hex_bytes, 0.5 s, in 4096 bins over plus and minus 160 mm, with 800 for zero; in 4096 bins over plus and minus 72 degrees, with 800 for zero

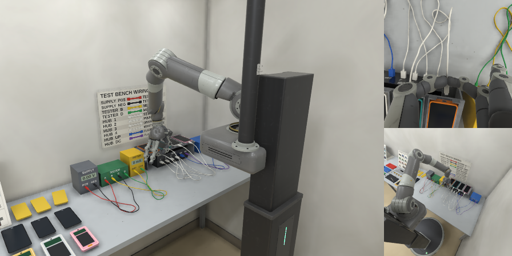R -168 609 1446, 11 99 -5, -66 3 -75, 0, tips 0 -13 158, 30 106 172, 0 7 161, -30 95 177. Base. Camera 721, 0 30 96, 100 -1 0

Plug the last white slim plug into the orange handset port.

7617DA7E273684180CFF8800800800800800800800800800800800800800800800
